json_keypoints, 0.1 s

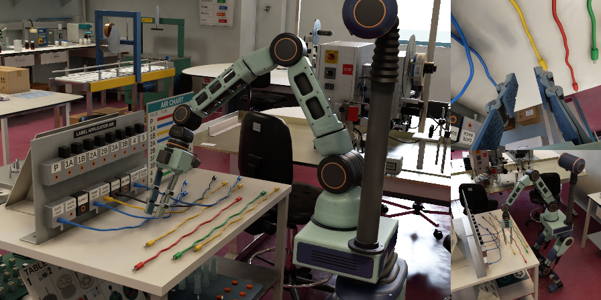R 513 182 87, 10 45 -89, -98 20 -1, 30. Base. Camera -333 1477 678, 42 -87 -26, -89 -44 3
{"arm": {"points": [501.3, 128.4, 193.6, 538.0, 177.5, 87.5, 488.9, 187.3, 86.9]}, "base": [0.0, 0.0, 0.000]}

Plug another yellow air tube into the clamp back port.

{"arm": {"points": [491.3, 148.6, 175.9, 519.3, 202.7, 69.6, 469.3, 204.8, 69.3]}, "base": [0.2, 0.0, 0.000]}
